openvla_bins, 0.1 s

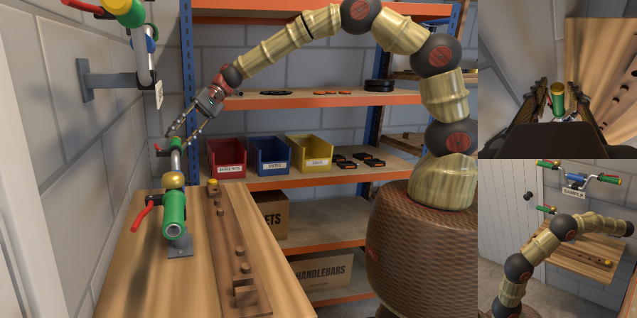R -187 -64 902, -58 77 -27, 69 64 35, 44. Base. Camera 435, 0 -95 -32

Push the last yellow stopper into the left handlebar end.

130 126 128 128 128 128 86 128 128 128
